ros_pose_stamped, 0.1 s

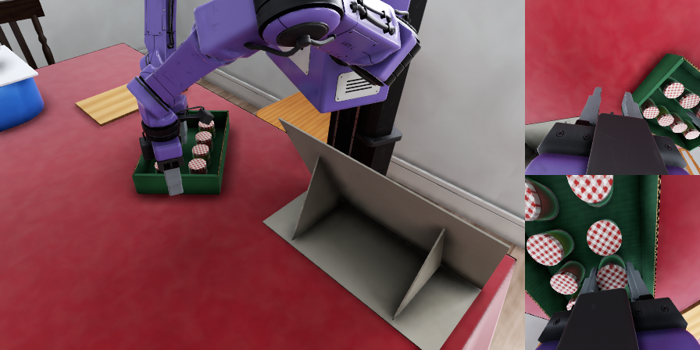R 414 -122 44, -1 0 -100, 93 -36 -1, 47. L 452 147 121, 0 0 -100, 0 -100 0, 40. Base. Camera 481 763 649, -26 -71 -66, -94 35 0
right_pose: {position: {x: 0.4138, y: -0.1222, z: 0.0439}, orientation: {x: -0.825, y: -0.565, z: 0.003, w: 0.002}}
right_gripper: {position: 0.0470}
left_pose: {position: {x: 0.4520, y: 0.1470, z: 0.1208}, orientation: {x: -1.000, y: 0.000, z: 0.000, w: 0.002}}
left_gripper: {position: 0.0400}
base: {forward: 0.0000, left: 0.0000, turn_left: 0.000}

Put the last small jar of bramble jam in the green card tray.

right_pose: {position: {x: 0.4144, y: -0.1234, z: 0.0278}, orientation: {x: -0.825, y: -0.565, z: 0.000, w: -0.002}}
right_gripper: {position: 0.0600}
left_pose: {position: {x: 0.4515, y: 0.1469, z: 0.1210}, orientation: {x: -1.000, y: 0.000, z: 0.000, w: 0.002}}
